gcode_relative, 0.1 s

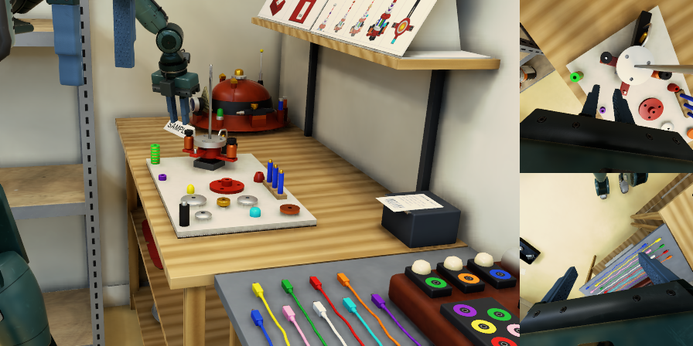R 380 -169 1176, 0 0 -100, 0 100 0, 110. L 180 672 910, 5 20 -98, 97 -26 -1, 25. Base. Camera 659 -739 1273, -18 93 -32, 98 20 4

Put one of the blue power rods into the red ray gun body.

T2 G91 G1 X16.7 Y-10.3 Z-3.0 A2.4 B-0.6 C2.2 S24.8
